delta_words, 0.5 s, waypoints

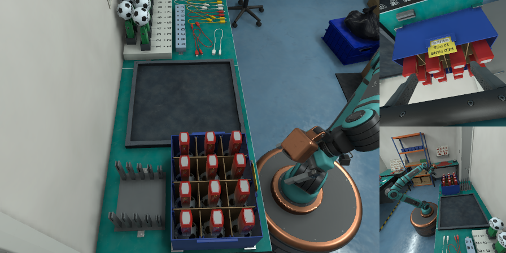R 278 732 358, -66 75 -2, 3 0 -100, 104. Base. Camera 1014, 0 83 55, 100 0 0

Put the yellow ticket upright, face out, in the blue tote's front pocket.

done
